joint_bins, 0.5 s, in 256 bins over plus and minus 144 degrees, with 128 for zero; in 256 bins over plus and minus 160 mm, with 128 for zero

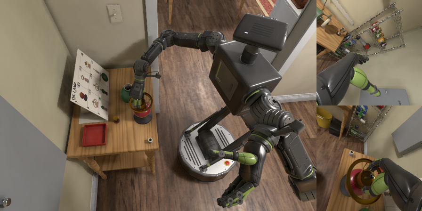R joints 60 52 -63 101 79 -59 -10, 500 -180 171, 0 -1 -100, 61 79 -1, 52, tips 16 14 124, 24 81 126, 6 81 125, -10 42 56, -22 42 51. L joints 109 78 -52 118 -129 95 -26, 439 442 679, 99 -13 3, -13 -92 38, 96, tips 15 12 123, 21 -106 124, 4 -106 125, -13 -107 122, -28 -104 102. Torso joints 447. Base. Camera 612 519 1195, -17 -52 -84, -95 33 -2

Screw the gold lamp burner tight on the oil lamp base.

125 122 128 138 94 107 188 99 128 128 128 128 128 128 128 128 128 128 129 127 128 128 128 128 128 128 128 128 128 128 255 128 128 128 128 128 128 128 128 128 128 128 128 128 128 128 128 128 128 128
